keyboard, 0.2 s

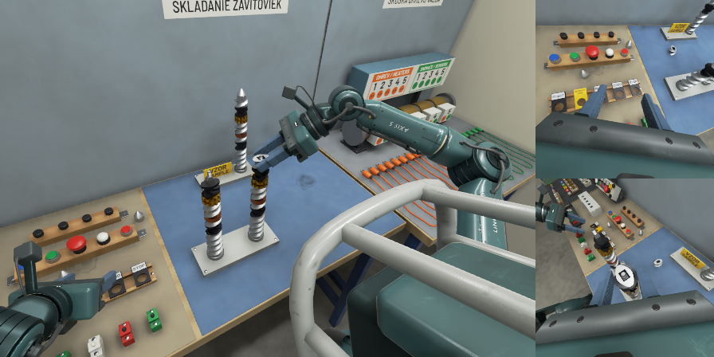R 12 373 505, -76 64 -10, -13 0 99, 38. L -294 507 284, -9 66 75, 99 -1 12, 62. Base. Camera 651, 5 64 76, 100 -7 0

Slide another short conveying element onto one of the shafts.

R> f4 x10
